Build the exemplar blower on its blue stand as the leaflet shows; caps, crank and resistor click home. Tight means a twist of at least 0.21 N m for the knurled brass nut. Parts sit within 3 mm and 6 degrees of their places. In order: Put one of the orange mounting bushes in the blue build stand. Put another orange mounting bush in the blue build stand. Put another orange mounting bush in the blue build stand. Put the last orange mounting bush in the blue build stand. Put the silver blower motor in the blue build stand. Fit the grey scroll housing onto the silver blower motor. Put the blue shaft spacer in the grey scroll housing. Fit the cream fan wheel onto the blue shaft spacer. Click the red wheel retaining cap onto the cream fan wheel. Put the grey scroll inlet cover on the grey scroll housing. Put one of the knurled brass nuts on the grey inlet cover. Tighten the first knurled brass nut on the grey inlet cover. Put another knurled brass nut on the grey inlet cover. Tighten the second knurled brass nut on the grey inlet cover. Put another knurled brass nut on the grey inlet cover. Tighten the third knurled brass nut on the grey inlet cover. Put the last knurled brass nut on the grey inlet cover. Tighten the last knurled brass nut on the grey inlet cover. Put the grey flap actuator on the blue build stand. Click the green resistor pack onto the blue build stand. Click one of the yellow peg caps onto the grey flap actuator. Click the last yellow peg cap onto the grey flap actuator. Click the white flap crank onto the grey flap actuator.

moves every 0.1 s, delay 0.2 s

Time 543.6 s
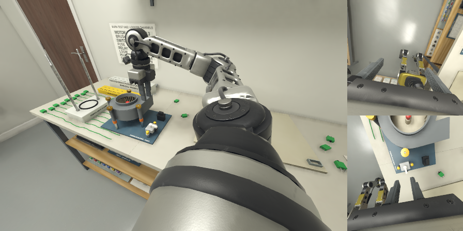C538 R471567369500600500539500592028e537534353 L425515217500600500540500592110e433479148 E434538

done
